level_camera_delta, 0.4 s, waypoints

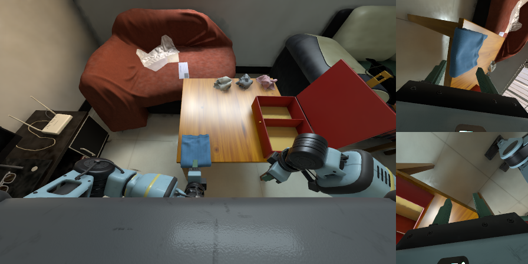R 279 521 137, -1 100 0, -70 -1 -71, 50. L -12 598 171, 1 66 75, 0 -75 66, 70. Base. Head 0 58. Camera 1217, 0 85 53, 100 0 0

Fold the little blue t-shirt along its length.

R500500500 L502539477544499500500 B500500500
